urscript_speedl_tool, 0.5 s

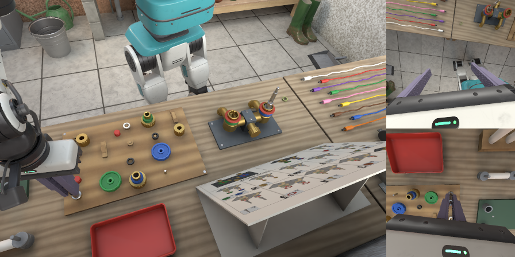R -245 507 169, 0 100 0, -99 0 -15, 10. L 321 251 745, 0 100 0, -82 0 -57, 128. Base. Camera 1429, 5 83 56, 100 -6 0

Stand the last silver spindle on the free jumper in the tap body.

speedl(in_tool([-0.044, -0.123, -0.087, -0.01, -0.01, -0.05]), a=5) # right
rq_move(255) # right
speedl(in_tool([0.000, 0.000, 0.000, 0.00, 0.00, 0.00]), a=5) # left
rq_move(0) # left
set_base([0.000, 0.000, 0.000])
